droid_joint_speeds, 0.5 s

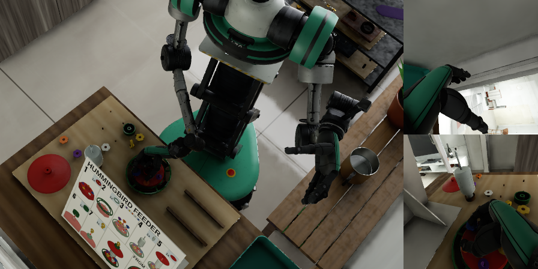R joints 17 0 -42 79 -46 -93 156, 504 -107 79, 75 -7 -66, -14 -99 -6, 21, tips 15 22 124, 18 72 125, 6 43 74, -10 40 66, -21 39 59. L joints 50 23 12 121 24 -88 110, 526 323 674, 83 -55 11, -55 -78 31, 96, tips 15 12 123, 21 -106 124, 4 -106 125, -13 -107 122, -28 -104 102. Torso joints 377. Base. Camera 1011 224 1628, -43 -13 -89, -47 88 10

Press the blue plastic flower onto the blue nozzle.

[0.01, -0.01, 0.02, -0.05, -0.09, -0.15, 0.02, 0.78, 0.000, 0.000, 0.000, 0.000, 0.002, 0.000, 0.000, 0.000, 0.000, 0.000, 0.000, 0.000, 0.000, 0.000, 0.000, 0.00, 0.00, 0.01, 0.01, 0.01, -0.01, 0.00, 0.00, 0.000, 0.000, 0.000, 0.000, 0.000, 0.000, 0.000, 0.000, 0.000, 0.000, 0.000, 0.000, 0.000, 0.000, 0.000, 0.000, 0.000, 0.000, 0.000]
